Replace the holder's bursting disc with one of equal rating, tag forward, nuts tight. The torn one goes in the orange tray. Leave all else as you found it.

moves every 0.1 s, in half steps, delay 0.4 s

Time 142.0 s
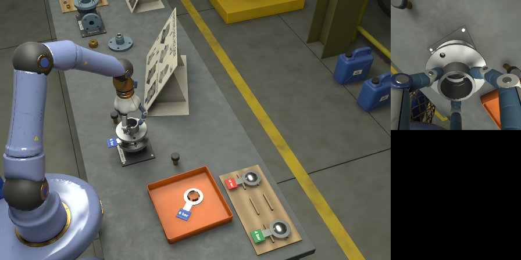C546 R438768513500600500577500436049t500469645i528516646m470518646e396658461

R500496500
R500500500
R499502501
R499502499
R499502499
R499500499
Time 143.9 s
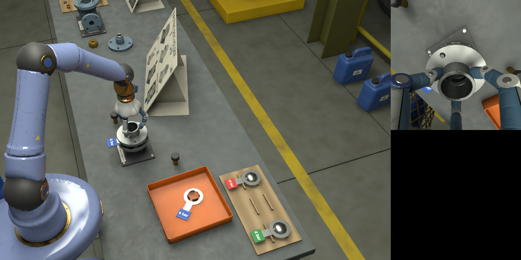C546 R438774513500600500577500436049t500469645i528517646m470518646e396660463

hold
hold
R499502499t500530486i461479475m540476474
Rt500511497i485492495m516491495
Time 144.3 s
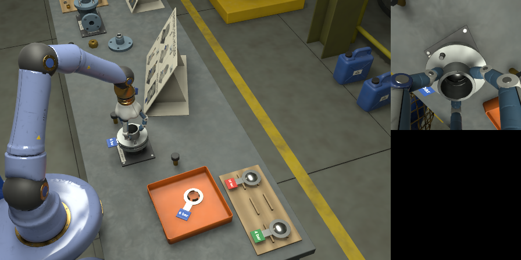C546 R437776513500600500577500436049t500469645i528516646m470518646e397661465

Rt500499500i500500501m500500501
Rt500499500i501500500m499501500
Rt500499500i501500500m499501500
Rt500499500i501501500m499501500
Rt500495500i504503500m496502500
Rt500493500i505503500
Rt500494501m498501500
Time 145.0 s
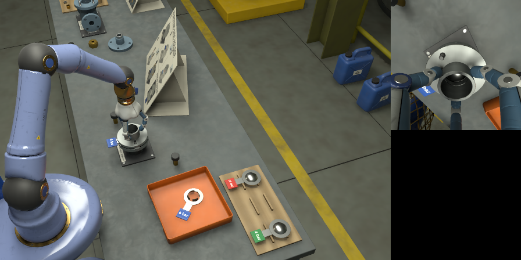C546 R437776513500600500577500436054t500467646i530518647m468519647e397661465

hold
Ri501500500
hold
hold
